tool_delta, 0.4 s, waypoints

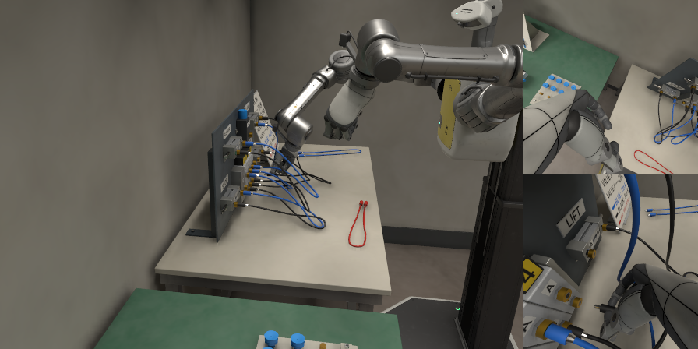R 34 672 1669, -55 80 -26, 17 41 90, 0, tips 18 39 121, 19 61 123, 7 49 67, -11 46 60. L 192 296 1035, 25 66 70, 67 -64 37, 12, tips 16 -31 122, 18 -71 124, 7 -47 80, -11 -43 71. Base. Camera 759, 0 37 93, 100 0 0

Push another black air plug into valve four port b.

R512502514502500499499t501517494i504483491m500500499r500501499 L500500500500500500501t500500500i500500500m500499500r500500500 B500500500
